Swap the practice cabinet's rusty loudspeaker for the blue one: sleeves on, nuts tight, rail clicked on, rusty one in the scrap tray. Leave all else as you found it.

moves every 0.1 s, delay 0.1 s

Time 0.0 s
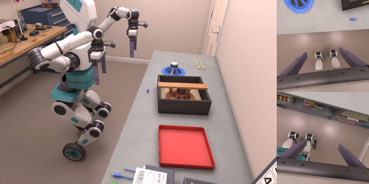C534 R448644499500600500487500401128e386596461 L494636578500600500487500401128e460582643

hold
R500498500 L500499500
R500494500e500494500 L500495500e500495500
R500489500e500489500 L500489500e500488500
R500484500e500483499 L500483500e500483500
R500480500e500480500 L500479500e500480500
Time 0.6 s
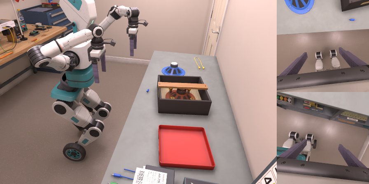C534 R448638499500600500487500401128e386592461 L494630578500600500487500401128e459578643

R500476500e500477501 L500476500e499479499
R500475500e500477502 L500475500e499479498
R500477500e500479501 L500477500e500480499
R500479500e500480500 L500479500e500480500
R500482500e500481499 L500482500e500480500
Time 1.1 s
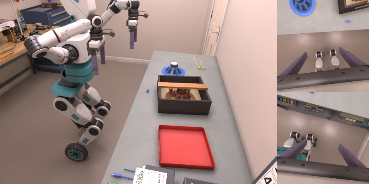C534 R448626499500600500487500401128e386580462 L494619578500600500487500401128e459567643

R500481500e500481500 L500481500e500480500
R500481500e500481500 L500481500e500480500
R500480500e500480500 L500480500e500480500
R500481500e500480500 L500481500e500480500
R500480500e500480500 L500480500e500480500
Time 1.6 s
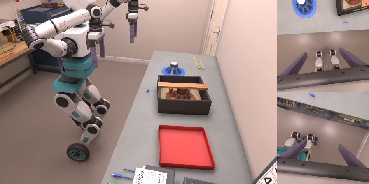C534 R448615499500600500487500401128e386569462 L494608578500600500487500401128e459556643

R500481500e500481500 L500481500e501480500
R500481500e500480500 L500481500e501480500
R500480500e500479500 L500479500e500480500
R500479500e500480500 L500479500e500480500
R500480500e500480500 L500480500e500480500
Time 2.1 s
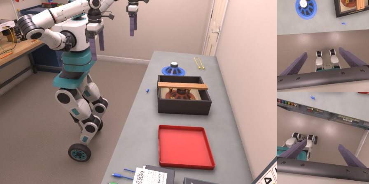C534 R448603499500600500487500401128e386558462 L494596578500600500487500401128e459545643

R500480500e500480500 L500480500e500480500
R500481500e500480500 L500481500e500480500
R500481500e500481499 L500482500e500480500
R500484500e500482498 L500484500e501480501
R500489500e500485498 L500488500e501483502
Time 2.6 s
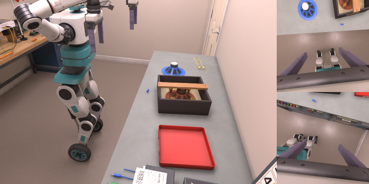C534 R448594499500600500487500401128e386547461 L494587578500600500487500401128e459534643

R500495500 L500495500
hold
hold
hold
hold
L500499500
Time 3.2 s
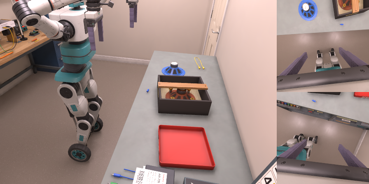C534 R448593499500600500487500401128e386546461 L494585578500600500487500401128e460532643

B500500498
B500500491
B500500482
B500500473
B500500464
R499500500 L500500499 B500500456
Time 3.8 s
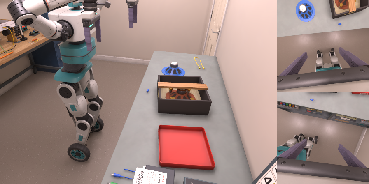C534 R441593494500600500479500402128e376545461 L493585569500600500479500402128e464531637

B500500448
R499499499 L499500499 B500500442
B500500436
B500500431
B500500426
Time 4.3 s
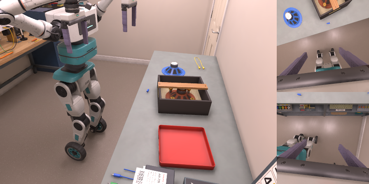C534 R417592483500600500458500409128e347546467 L485585545500600500458500409128e472532617

B500500423
R499500500 B500500421
B500500420
B500500419
B500500420
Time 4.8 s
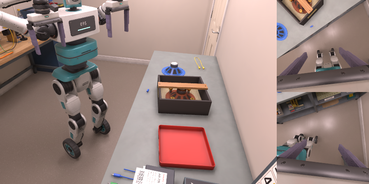C534 R388593478500600500435500424128e312546483 L470585519500600500435500424128e477532590

B500500421
B500500424
B500500428
B500500433
R501500500 B500500439
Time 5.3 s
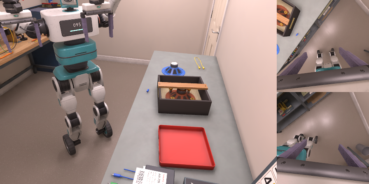C534 R356593482500600500416500446128e285546508 L446585498500600500416500446128e473532564

B500500445
B500500452
B500500460
B500500468
R501500500 B500500476
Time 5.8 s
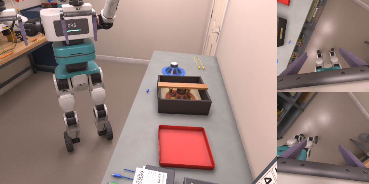C534 R337593489500600500407500463128e273546526 L428585488500600500407500462128e468532549

L501500500 B500500485
R501500499
L501500500 B507500503
B518500511
B531501518
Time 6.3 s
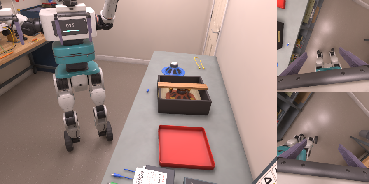C534 R335592488500600499406500465128e274545524 L427585485500600500406500465128e469531545

B543501525
L502501498 B552501530
R502500499 L502500499 B558501534
B562502536
B563502536
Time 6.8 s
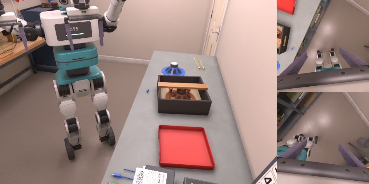C534 R359593456500600500411500454128e293545486 L450585463500600500411500454128e485531529

B562502535
B557502533
B550502529
B540501524
B529501517
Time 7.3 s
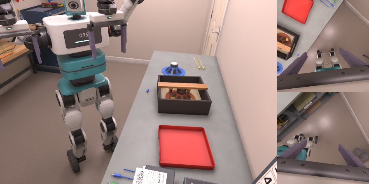C534 R385593428500600500417500445128e318545449 L475585446500600500417500445128e503532514

R497500502 L498499501 B516500510
hold
R498499502
R499499501
hold
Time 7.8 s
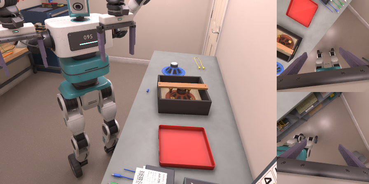C534 R390592424500600500418500443128e321545444 L480585443500600500418500442128e505532512

L501501499
hold
hold
hold
hold
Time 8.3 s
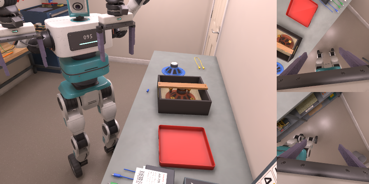C534 R391593423500600500418500443128e321545444 L480585443500600500418500442128e505532512

L510506506500499500460
L522512514500498500460
L535518521500494500460
L542522526500490500500e532505531
L545524528500487500460e532506534
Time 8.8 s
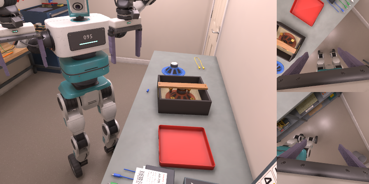C534 R391593423500600500418500443128e321546444 L496594453500600500425500434085e517533522

L546525529500485500474e530508535
L547525529500485500500e527510534
L547525528501485500500e524513533
L546525528501484500500e522515532
L546525529500484500500e520516532
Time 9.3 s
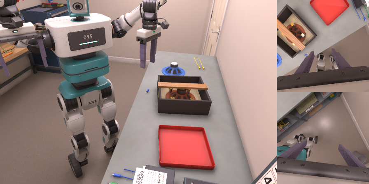C534 R391593423500600500418500443128e321546444 L521608469500600500448500415070e532540541

L546525529500485500500e519520532
L547525529500485499500e520526530
L547525528501484499500e519530528
L546525528501484500500e516531527
L547525529501485500500
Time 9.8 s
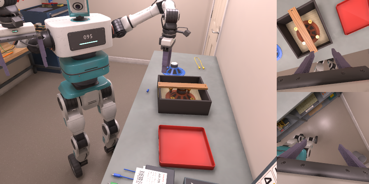C534 R391593423500600500418500443128e321545444 L544620483499600500472500404070e542554558

L547525528500485499500e509528525
L545524528500487499500
L542523527500489499500
L534518521500494499500
L524513514501498500500
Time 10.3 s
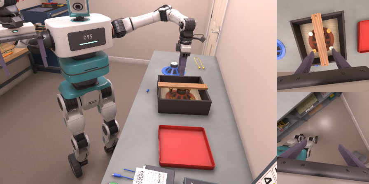C534 R391592423500600500418500443128e321546444 L568634499499600500494500400070e545566570

L513506507
hold
L500500500500500499500
hold
L499502499
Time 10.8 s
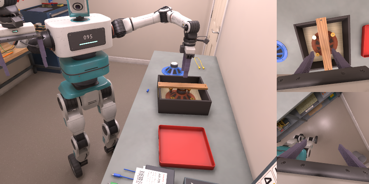C534 R391593423500600500418500443128e321545444 L570635500500600500494500400070e545567570

L499511497
L499521495
L499529493500499500500
L499533493
L499529496e503514498
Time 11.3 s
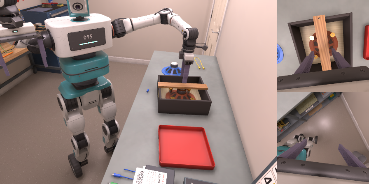C534 R391593423500600500418500443128e321545444 L569647497500600500495500400070e546570568

L499522498e503514499
L500515500e501508502
L501509500499500499500e500502502
L500505500e500501501
hold
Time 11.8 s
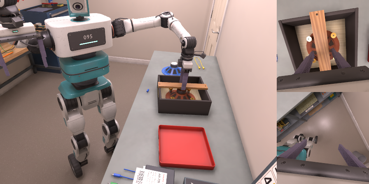C534 R391593423500600500418500443128e321545444 L569654496501600500495500400070e547574567

hold
L500500500500500500460
L500500500500500500460
L500500500500500500460
L500500500500500500460
L500500500500500500490
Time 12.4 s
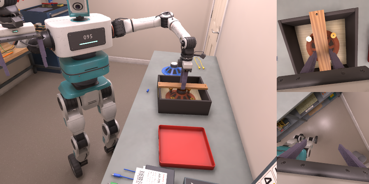C534 R391593423500600500418500443128e321545444 L569654497501600500495500400047e547574567

L500500500500500500490
L500500500500500500490
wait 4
L500497500
L500494500
L500491500
L500488500
L499492500
L500494500
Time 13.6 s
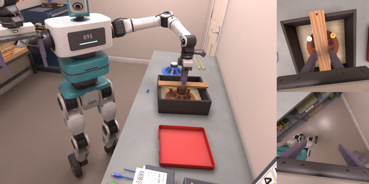C534 R391592423500600500418500443128e321545444 L569651497501600500495500400047e546573568

hold
hold
hold
L500500500
L499499498
L492494491500499500500
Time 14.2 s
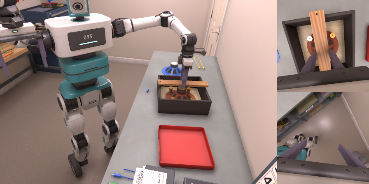C534 R391593423500600500418500443128e321545444 L569650497501600500495500400047e546573568

L483489482500497500500
L472490470500489500500
L463495460500480501500e499486465
L459499455500473501500
L458499454499469500500
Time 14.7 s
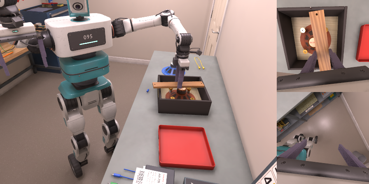C534 R391593423500600500418500443128e321545444 L556646482500600500517500401047e546567553

L457500454499467500500
L458500454499467501500
L459500454500467501500e484492452
L458499454499467500500e480491451
L458499454499467500500e476493452
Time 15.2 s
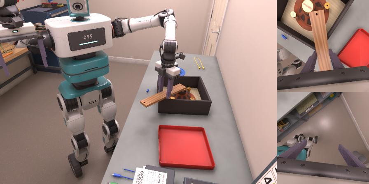C534 R391593423500600500418500443128e321545444 L533647456500600501571501429047e539563526

L458500454499467500500
L458501454499467500500
L459503456499468500500
L465518462499474500500
L473536470499482500500
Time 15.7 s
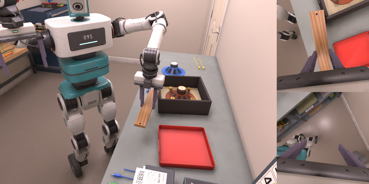C534 R391593423500600500418500443128e321545444 L511648431500600501598500482047e522565501

L486551483499491500500
L496556494499497500500
L501549500
L502538501
L501524501
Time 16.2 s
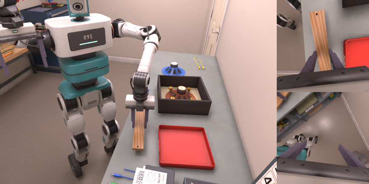C534 R391593423500600500418500443128e321545444 L505674425500600500600500495047e518581494

L501513501
L501505500
L501502500500500500523
L500501500
hold
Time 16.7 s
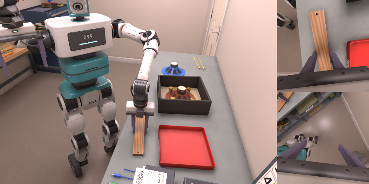C534 R391593423500600500418500443128e321545444 L505679425500600500600500495047e517583493

hold
hold
hold
L500487500
L500472500500502500464
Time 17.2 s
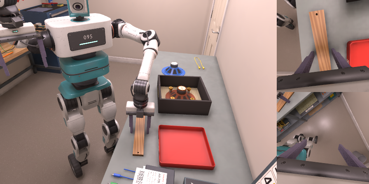C534 R391593423500600500418500443128e321545444 L505679425500600500600500495070e518582494

L500456500500509500500e502472505
L501447502500519500500
L508445509500532500500
L516452519501541500500
L527470532501545500500
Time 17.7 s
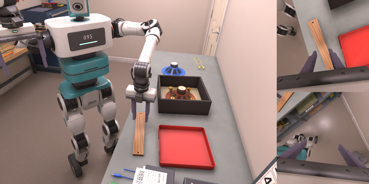C534 R391593423500600500418500443128e321546444 L508653428500600499591499459034e523567501

L536487541501546500500
L540497545501547500500
L540500546501547500500
L539501546501546500500e526503548
L539501546501546500500e521503548
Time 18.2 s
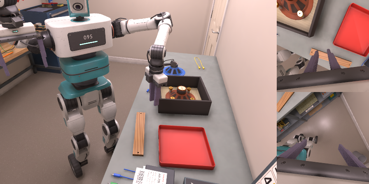C534 R391593423500600500418500443128e321546444 L527648451500600499527499404034e540566527

L539500546501547500500e517504548
L540500545501546500500
L539502545501542500500
L536505542501535499500
L526510531501522499500
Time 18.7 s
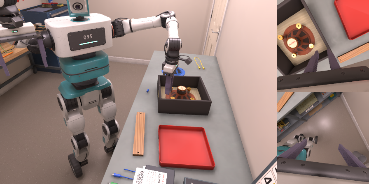C534 R391593423500600500418500443128e321545444 L550649478500600499443499418034e547571553

L516513519501510500500
L507509508
L502503502500501500500
hold
hold
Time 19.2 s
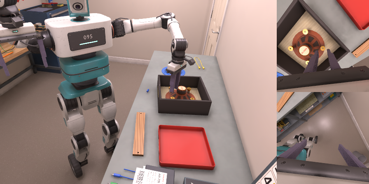C534 R391593423500600500418500443128e321545444 L554652483500600500435499424034e547574557

L500514499500509499500
L500529499500519499500
L500535500500524500500
L500532500500523500500e501508494
L500522500500515500500
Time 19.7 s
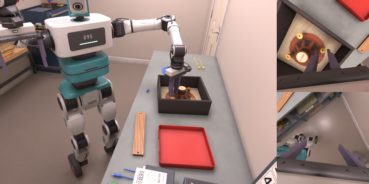C534 R391593423500600500418500443128e321545444 L554664483500600500417500444034e548578555

L500512500500506500500
L500506500
L500503500500500500479
hold
L500501500
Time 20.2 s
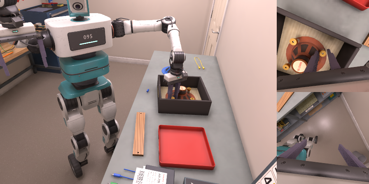C534 R391593423500600500418500443128e321545444 L554669483500600500412500453034e548579554

hold
hold
hold
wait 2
L500500500500488500500
L500500500500474500500
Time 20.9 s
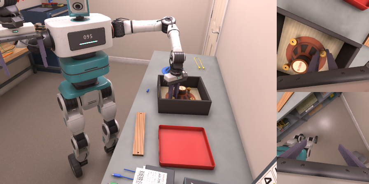C534 R391593423500600500418500443128e321545444 L554669483500600500413500451025e548579554

L500500500500459500500
L500500500500447500500e500498499
L500500500500441500500
L500500500500440500500
L500500500500441500500e499496499
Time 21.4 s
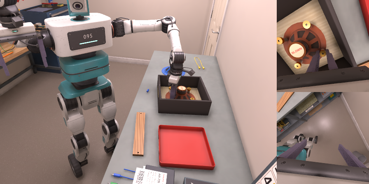C534 R391593423500600500418500443128e321545444 L554669483500600500495500400025e548579554

L500500500500441500500
L500500500500440500500
L500500500500440500500
L500500500500441500500e500498500
L500500500500441500500
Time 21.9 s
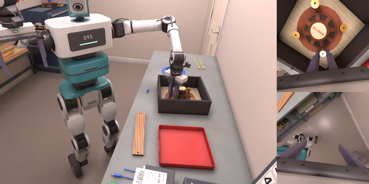C534 R391592423500600500418500443128e321545444 L554669483500600500588500452025e548577554

L500500500500440500500e500497499
L500500500500440500500
L500500500500440500500
L500500500500440500500e499495499
L500500500500441500500
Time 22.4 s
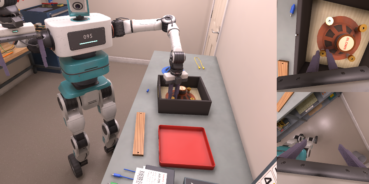C534 R391593423500600500418500443128e321545444 L554669483500600500587500549025e548576553

L500500500500441500500
L500500500500440500500
L500500500500440500500
L500500500500440500500e501505502
L500500500500441500500
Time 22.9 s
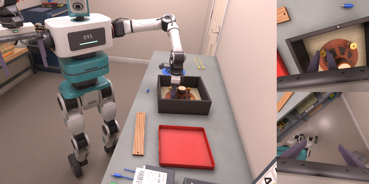C534 R391592423500600500418500443128e321545444 L554669483500600500483500599025e548576553

L500500500500441500500
L500500500500442500500e499496499
L500500500500453500500
L500500500500468500510
L500500500500486500509
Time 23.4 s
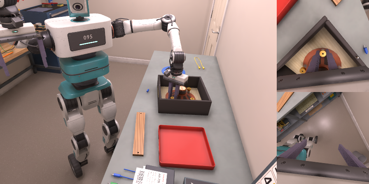C534 R391593423500600500418500443128e321546444 L554669483500600500412500547025e548576553

L500500500500504500500
L500500500500528500500
L500500500500548500500
L500500500500558500500
L500500500500560500500e500499501
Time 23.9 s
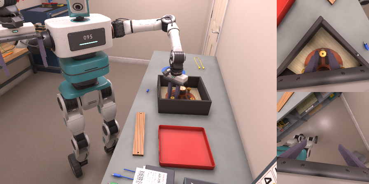C534 R391593423500600500418500443128e321546444 L554669483500600500452500588034e548577554

L500500500500560500500
L500500499500559500500
L500501500500559500500
L500500500499560500500
L500500500500560500500e500500501
